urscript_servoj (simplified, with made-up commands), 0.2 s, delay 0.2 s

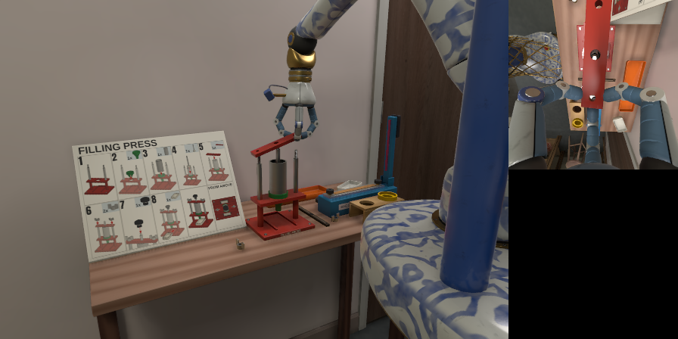R joints -23 26 -5 94 8 61 30, 502 175 958, -4 7 -100, 96 -27 -6, 25, tips 0 -24 132, 18 11 131, -13 7 130. Torso joints 494. Base. Camera -376 473 1137, 94 -19 -27, -21 -98 -3
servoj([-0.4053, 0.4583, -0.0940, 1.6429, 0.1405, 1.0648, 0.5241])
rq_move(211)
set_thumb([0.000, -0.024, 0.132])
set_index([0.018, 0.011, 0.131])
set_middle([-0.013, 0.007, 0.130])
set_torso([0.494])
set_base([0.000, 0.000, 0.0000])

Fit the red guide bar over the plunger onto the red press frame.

servoj([-0.2786, 0.5056, -0.0427, 1.6228, 0.2883, 1.1039, 0.3628])
rq_move(238)
set_thumb([0.000, -0.010, 0.122])
set_index([0.009, -0.005, 0.122])
